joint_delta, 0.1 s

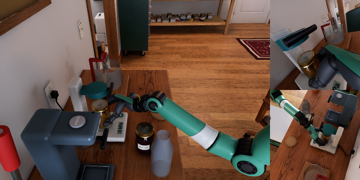R joints 30 13 97 11 -49 56, 740 -283 85, 76 31 -58, 37 -93 0, 72, tips 20 11 153, 30 104 154, 6 103 155. Camera 549 368 713, 5 -80 -59, -100 -5 -3

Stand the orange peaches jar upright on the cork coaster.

R515490541504468499485t503526497i500484498m500489498
